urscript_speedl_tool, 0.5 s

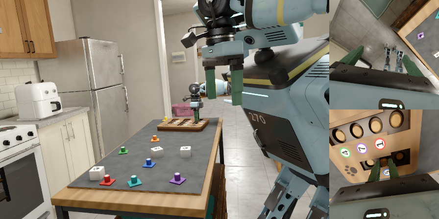R 180 376 1577, 0 100 0, 41 0 91, 23. L 129 87 566, 0 100 0, -26 0 97, 110. Base. Camera 1275, -2 18 98, 100 10 0

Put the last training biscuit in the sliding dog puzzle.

speedl(in_tool([0.000, 0.000, 0.027, 0.01, 0.00, 0.00]), a=5) # right
rq_move(167) # right
speedl(in_tool([0.000, 0.000, 0.000, 0.00, 0.00, 0.00]), a=5) # left
rq_move(0) # left
set_base([0.000, 0.000, 0.000])
